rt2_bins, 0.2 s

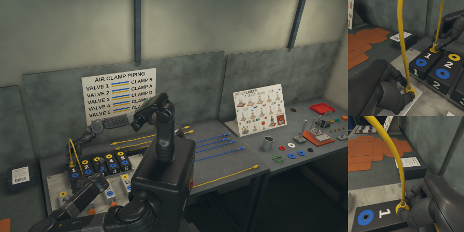R 539 -241 88, -7 55 -84, 99 16 2, 0, tips 18 37 124, 17 59 125, 7 45 62, -10 43 56, -22 42 50. L 410 -122 69, 15 -52 -84, -98 -16 -7, 0, tips 18 -37 124, 16 -59 126, 7 -45 62, -10 -43 56, -22 -42 51. Base. Camera -203 801 1110, 18 -84 -52, -97 -24 5

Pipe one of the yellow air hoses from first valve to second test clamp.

0 129 128 133 128 128 128 254 127 109 136 125 148 138 128 128 128 128 128 128 128 128 128 129 128 133 128 128 128 255 127 147 136 124 106 138 128 128 128 128 128 128 128 128 128 128 128 128
